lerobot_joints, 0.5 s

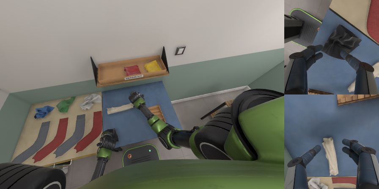R joints -23 7 82 -21 -51 -148, 557 -55 913, 5 0 -100, -100 3 -5, 55, tips 0 -36 145, 12 35 147, -12 35 147. L joints -19 -34 110 -37 -49 -118, 289 203 868, 4 0 -100, 91 42 3, 45, tips 0 32 145, 12 -30 147, -12 -30 146. Torso joints 798. Base. Camera 99 -15 1789, 51 -12 -85, -23 -97 0
{"right_j1.pos": -23.1, "right_j2.pos": 7.4, "right_j3.pos": 82.1, "right_j4.pos": -21.4, "right_j5.pos": -51.2, "right_j6.pos": -147.7, "right_grip.pos": 43, "right_thumb_x.pos": 0.0, "right_thumb_y.pos": -36.4, "right_thumb_z.pos": 145.5, "right_index_x.pos": 11.5, "right_index_y.pos": 35.3, "right_index_z.pos": 147.1, "right_middle_x.pos": -11.5, "right_middle_y.pos": 35.2, "right_middle_z.pos": 146.8, "left_j1.pos": -19.4, "left_j2.pos": -34.1, "left_j3.pos": 110.0, "left_j4.pos": -37.0, "left_j5.pos": -49.1, "left_j6.pos": -117.6, "left_grip.pos": 36, "left_thumb_x.pos": 0.0, "left_thumb_y.pos": 31.7, "left_thumb_z.pos": 145.2, "left_index_x.pos": 11.5, "left_index_y.pos": -30.3, "left_index_z.pos": 146.6, "left_middle_x.pos": -11.5, "left_middle_y.pos": -30.1, "left_middle_z.pos": 146.3, "t1.pos": 798.1, "forward.pos": 0.0, "left.pos": 0.0, "turn_left.pos": 0.0}

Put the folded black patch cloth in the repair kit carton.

{"right_j1.pos": -23.1, "right_j2.pos": 7.4, "right_j3.pos": 82.1, "right_j4.pos": -21.4, "right_j5.pos": -51.2, "right_j6.pos": -147.7, "right_grip.pos": 43, "right_thumb_x.pos": 0.0, "right_thumb_y.pos": -36.6, "right_thumb_z.pos": 145.5, "right_index_x.pos": 11.5, "right_index_y.pos": 35.4, "right_index_z.pos": 147.0, "right_middle_x.pos": -11.5, "right_middle_y.pos": 35.3, "right_middle_z.pos": 146.8, "left_j1.pos": -24.1, "left_j2.pos": -30.5, "left_j3.pos": 108.3, "left_j4.pos": -40.7, "left_j5.pos": -61.4, "left_j6.pos": -101.4, "left_grip.pos": 36, "left_thumb_x.pos": 0.0, "left_thumb_y.pos": 32.1, "left_thumb_z.pos": 145.2, "left_index_x.pos": 11.5, "left_index_y.pos": -30.7, "left_index_z.pos": 146.4, "left_middle_x.pos": -11.5, "left_middle_y.pos": -30.8, "left_middle_z.pos": 146.3, "t1.pos": 798.1, "forward.pos": 0.0, "left.pos": -0.1, "turn_left.pos": 0.0}
